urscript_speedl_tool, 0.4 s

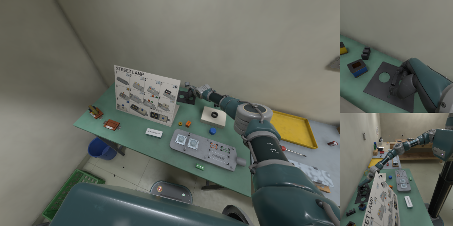R 129 641 604, -41 91 11, 26 0 97, 25, tips 15 20 124, 15 75 125, 7 43 74, -10 40 66, -22 39 59. Base. Camera 1512, 0 82 57, 100 0 0

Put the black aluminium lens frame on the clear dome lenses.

speedl(in_tool([0.000, 0.000, 0.000, 0.00, 0.00, 0.00]), a=5)
rq_move(206)
set_thumb([0.001, 0.013, 0.000])
set_index([0.000, 0.005, 0.000])
set_middle([0.000, 0.000, 0.000])
set_ring([0.000, 0.000, 0.000])
set_little([0.000, 0.000, 0.000])
set_base([0.000, 0.000, 0.000])
